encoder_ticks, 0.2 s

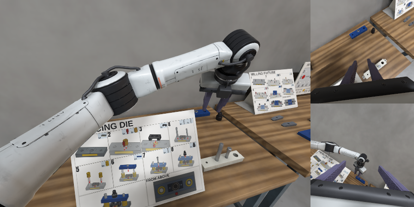R joints 66 47 2 139 -93 80 7, 371 -129 1396, 67 74 -7, 69 -59 42, 128. L joints 98 6 -75 61 -117 97 65, 652 61 1139, 46 12 -88, 26 -97 0, 40. Torso joints 401. Base. Head 28 28. Camera 150 43 1398, 78 41 -47, 47 -88 0
2804,2582,2076,3626,988,2954,2131,128,3166,2116,1193,2742,711,3150,2789,40,401,0,0,2048,2365,2368

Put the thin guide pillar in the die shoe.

2804,2582,2076,3626,987,2954,2131,128,3133,2078,1177,2752,700,3126,2819,40,400,0,0,2048,2365,2368
